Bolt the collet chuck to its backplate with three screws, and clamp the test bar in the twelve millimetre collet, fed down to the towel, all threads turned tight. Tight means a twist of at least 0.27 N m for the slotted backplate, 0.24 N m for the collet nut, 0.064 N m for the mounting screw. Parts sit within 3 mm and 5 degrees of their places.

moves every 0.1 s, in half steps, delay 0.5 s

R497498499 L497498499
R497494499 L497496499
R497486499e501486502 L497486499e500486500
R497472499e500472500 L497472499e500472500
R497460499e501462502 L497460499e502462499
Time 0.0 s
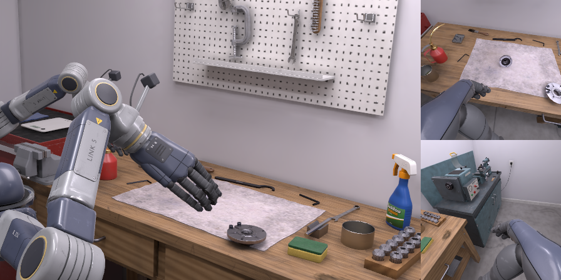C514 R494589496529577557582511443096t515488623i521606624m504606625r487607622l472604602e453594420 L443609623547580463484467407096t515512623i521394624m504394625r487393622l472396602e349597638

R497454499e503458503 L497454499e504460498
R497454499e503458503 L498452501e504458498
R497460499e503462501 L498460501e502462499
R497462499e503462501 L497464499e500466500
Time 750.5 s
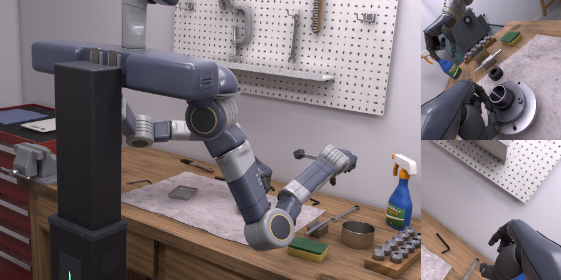C514 R603632648518583553537445575023t515521624i515573626m506544574r490540566l479540560e540633547 L546661672510599491423513562001t519466606i519445609m507455562r490457556l478458551e447613686

R533510405472492496500e517466467 L489474494501454502500m500500506
R530508404475492497500e515466468 L485486491500442500500t499499500m500501505r500500504l500500503
R530510404475494497500e515466468 L485490491500434500500m500501504r500500502l500500502
R532510403472494496500 L487492488500430500500r500500502
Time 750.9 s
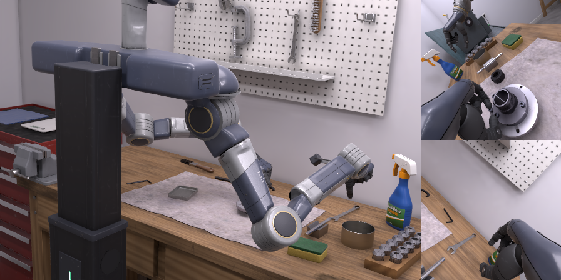C514 R610635627517591538531459586023t515521624i515573626m506544574r490540566l479540560e542628538 L546655672510599492423513562009t519471607i518439608m507455565r490458558l478459552e446611687

R531510406473492498500 L487492488500430500500m500500502
R529510413477492496500 L487494488500430500500l501500501
R527508422479494496500 L487494490500430500500
R518506443484496498500 L488492492502428499500
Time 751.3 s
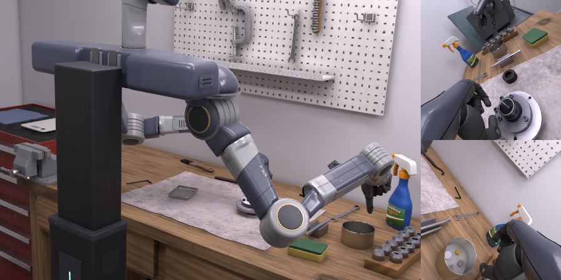C514 R618637605518596520525476594023t515521624i515573626m506544574r490540566l479540560e545621530 L544650671511599496405512530008t518469607i518436608m507456572r490459564l478460558e439612690

R509502464489498500500e507480491 L488492492502428499500
R504500483 L487496490500428500500
R500498496499500498500 L485502491501430502500
L485504491502430504500
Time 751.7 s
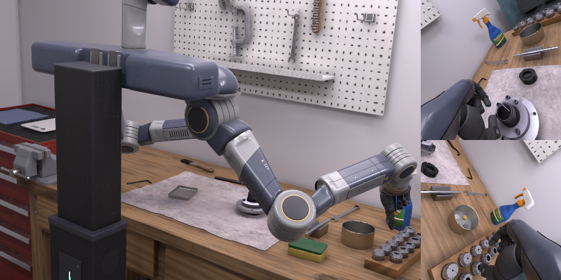C514 R625640584520598503519493598023t515521624i515573626m506544574r490540566l479540560e548614524 L542649668512599502403512478007t517469607i518436608m507457574r490459565l479461559e436618686

L487506490499428503500e570490461
L487506490499428503500e568486460
L485504491501432502500e563484457
R496498500 L488502492501450502500
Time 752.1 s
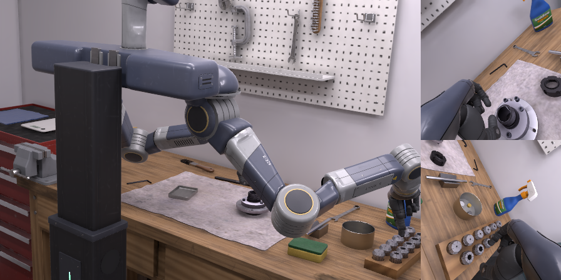C514 R628641577521598497517499598023t515521624i515573626m506544574r490540566l479540560e549611522 L539647666510599509433513427007t517469607i518436608m507457574r490459566l479461559e448623676

L491502495501470502500
L494502496501478502500
L500496494499480498500e515516453
L497496497499480498500e505542416
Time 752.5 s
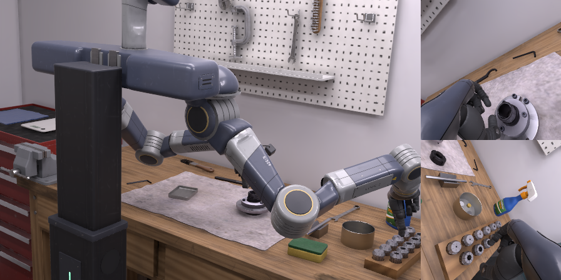C514 R628641577521598497517499598023t515521624i515573626m506544574r490540566l479540560e549611522 L537648665504599512473512404007t517469607i518436608m507457574r490459566l479461559e458622669

L490504497501478502500e502540409
L490506497501474502500e509524410
L493504499502470499500e517510409
L490504497502466499500e521496414
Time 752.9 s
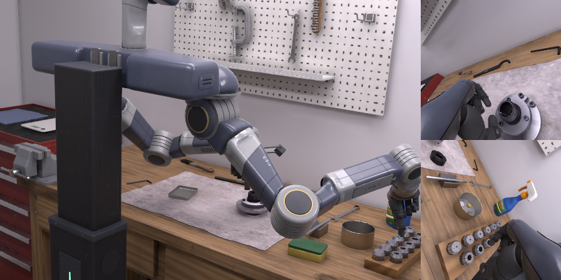C514 R628641577521598497517499598023t515521624i515573626m506544574r490540566l479540560e549611522 L536649664501599513497513401007t517469607i518436608m507457574r490459566l479461559e465620664

L490502496500464500500e525484423
L491508495500462500500e528476437
L491516495501462502500e528472452
L492520497500474500500e518480469
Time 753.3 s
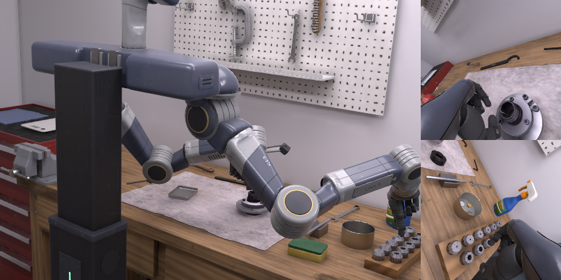C514 R628641577521598497518499598023t515521624i515573626m506544574r490540566l479540560e549611522 L535649663498599512519512403007t517469607i518436608m507457574r490459566l479461559e468628640

L496520500e506494483
L496512500
L496504500
hold
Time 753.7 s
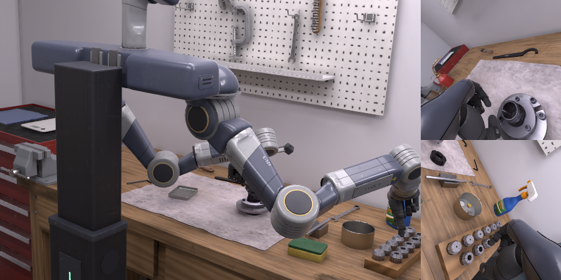C514 R628641577521598497517499598023t515521624i515573626m506544574r490540566l479540560e549611522 L534651662495599511543512410007t517469607i518436608m507457574r490459566l479461559e471625628

hold
L498504501
L498510501500498500500
L496518502500496500500
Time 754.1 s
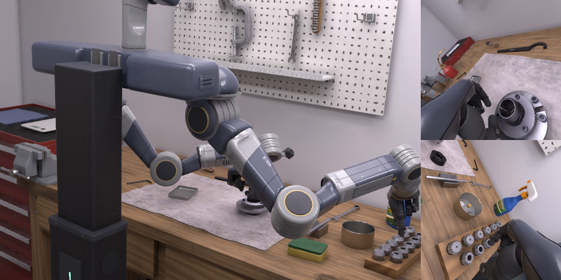C514 R628641577521598497517499598023t515521624i515573626m506544574r490540566l479540560e549611522 L533655662494599511550512414007t517469607i518436608m507457574r490459566l479461559e473623624

L494522500500496500500
L494522500
L496516500500498500500
L497510499
L498506501
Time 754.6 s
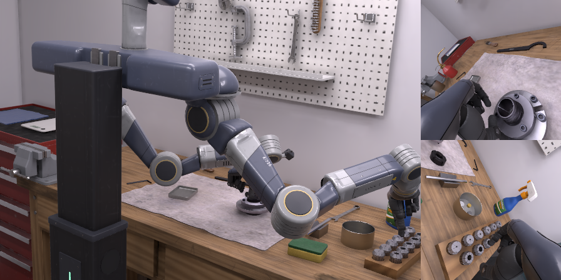C514 R628641577521598497517499598023t515521624i515573626m506544574r490540566l479540560e549611522 L533656662494599511550512414007t517469607i518436608m507457574r490459566l479461559e473623624

hold
L496504502
Lt501497501i501505500
Lt501496501
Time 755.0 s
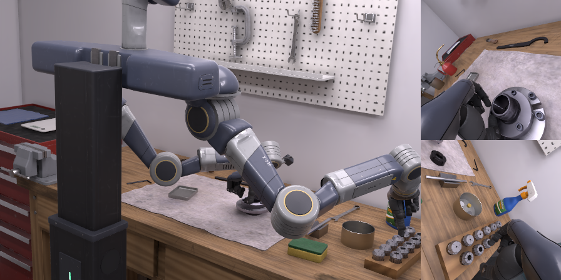C514 R628641577521598497517499598023t515521624i515573626m506544574r490540566l479540560e549611522 L533661662493599511552512415007t517469607i518436608m507457574r490459566l479461559e473623624

Li501505500
Li500505500
Li500505500
Lt500500499i500504498
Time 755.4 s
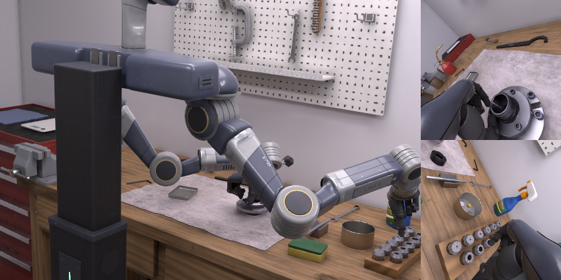C514 R628641577521598497517499598023t515521624i515573626m506544574r490540566l479540560e549611522 L533661662494599510552512415006t517468606i518436608m507457574r490459566l479461559e473623624

Lt501491495i502510493m500500497r500500498l500500498
Lt503483490i504516488r500500497
Lt503481489i504518487m500500497l501500497
Lt503479488i504520487m500500497r500500497
L496502500500502500500i505520486m500500497r500500497l501499498
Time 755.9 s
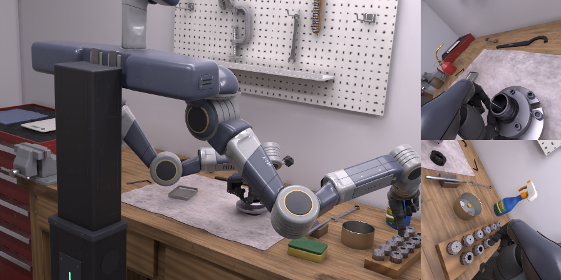C514 R628641577521598497517499598023t515521624i515573626m506544574r490540566l479540560e549611522 L533661662494599510552512415000t517464606i518443609m507457574r490459566l479461559e473623624

L496502500500516500500m500500497l500500498
L496504500500530500500m500500497r500500497l500500498
L496502500500536500500
L496502502501538502500m500500497r500499497l500499498
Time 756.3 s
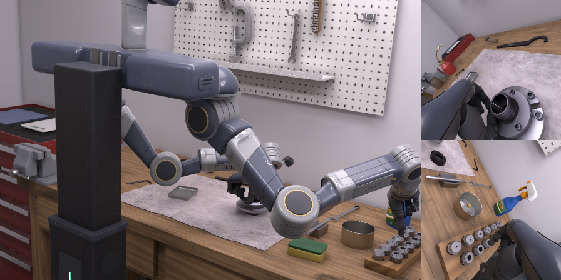C514 R628641577521598497517499598023t515521624i515573626m506544574r490540566l479540560e549611522 L533661662494599510552512415000t517464605i519444608m507456571r490459563l479461557e473623624

L496504502503538501500
L496504502502536499500t502480486m500500497r500499498l500499498
L496502502500536500500
L498504501500538500500
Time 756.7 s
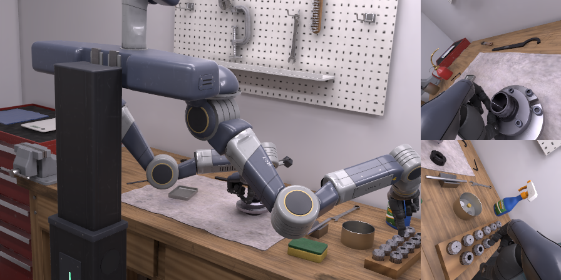C514 R628641577521598497517499598023t515521624i515573626m506544574r490540566l479540560e549611522 L533661662496599511539512409000t518464606i519444608m507456567r490459559l479460554e468628624

L498504501500538500500m500499499r500499499l500499499
L498502501500536500500
L498502501500522500500
hold
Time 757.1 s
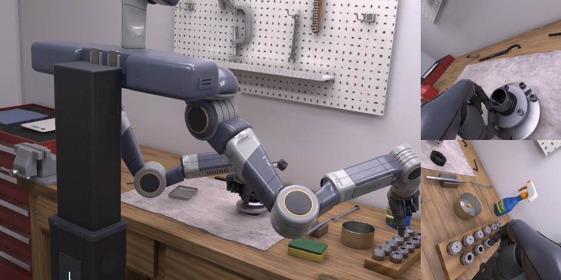C514 R628641577521598497517499598023t515521624i515573626m506544574r490540566l479540560e549611522 L533661662498599513516513402000t519464606i518444608m507456564r490458557l478459552e462633625

hold
L498500501500500500500
hold
hold
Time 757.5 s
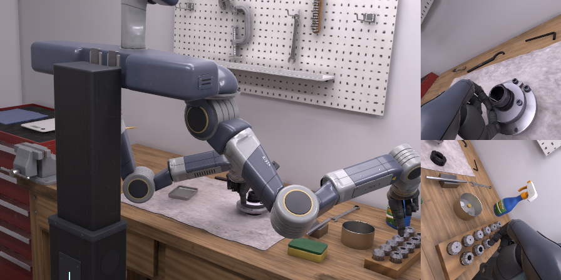C514 R628641577521598497517499598023t515521624i515573626m506544574r490540566l479540560e549611522 L533661663502599512489513401000t520464606i518444608m507456563r490458556l478458551e454638627

hold
L499502498500494500500t499483489i504518487
L499504498501484502500t499492496i502508495
L499504498501474502500t500501500i500499500
L500504500500466500500t500502500i499498500
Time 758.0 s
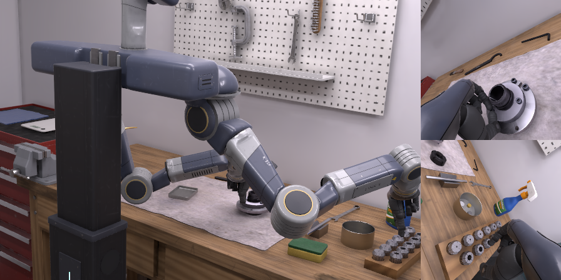C514 R628641577521598497517499598023t515521624i515573626m506544574r490540566l479540560e549611522 L533661663502599512487512402000t520464606i518444608m507455562r490458556l478458551e453638627

L498502501500464500500t501504500i499497500
L498502501500462500500t501505502i499496500
L497502499500462500500t500506502i499494500m500501504r500500503l500501503
L497502499498462501500t499506502m500502507r500501504
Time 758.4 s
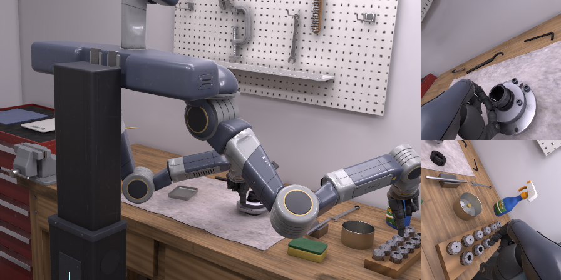C514 R628641577521598497517499598023t515521624i515573626m506544574r490540566l479540560e549611522 L533661663501599513492513401000t520464606i519444608m507455562r490458556l478458551e455637627

L497502499498464501500t499506502i500498500m499501509r500503504l501502506
L497502499501468502500t498506503r500501505l501501503
L497506497501478502500m500499504l500500503
L495508498500490500500r500500504l500500502
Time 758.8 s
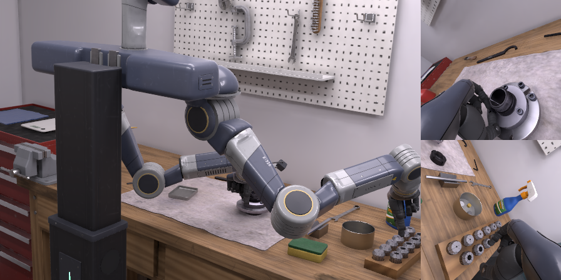C514 R628641577521598497517499598023t515521624i515573626m506544574r490540566l479540560e549611522 L533661663498599512519513403003t519466605i518441608m507455562r490458556l478458551e463632625

Lt500505502m500500502
L496508500t501499502i501506500r500500502l501501502
hold
Lt500498502i500506500
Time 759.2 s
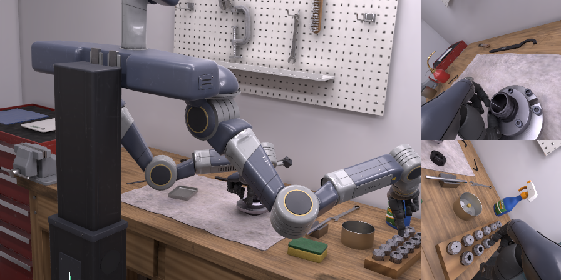C514 R628641577521598497517499598023t515521624i515573626m506544574r490540566l479540560e549611522 L533661663495599511543512411008t517470605i518436608m506457572r490460561l478460556e471626624

Lt500498502i500506500
Lt501498501i500500499
Lt501497501
Lt501497501
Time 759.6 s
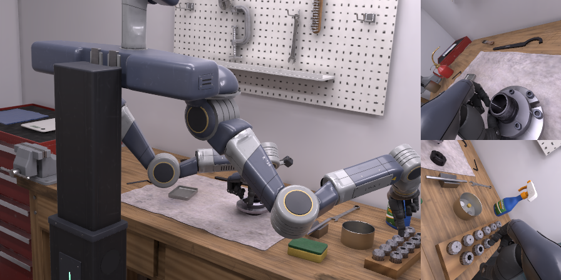C514 R628641577521598497517499598023t515521624i515573626m506544574r490540566l479540560e549611522 L533661663495599511547512413007t517469605i518438608m506457574r490460565l478460558e472625624

hold
Lt501500500i500504498
Lt501492496i502512494m500500497r500500498l500500498
Lt502485491i504518489r500500497
